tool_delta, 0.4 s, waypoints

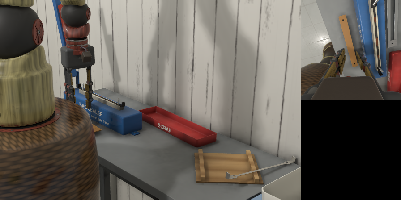R -215 498 1401, 0 100 0, 87 0 49, 41. Camera 576, 0 33 94, 100 0 0

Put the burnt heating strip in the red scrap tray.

R495508461500500536500
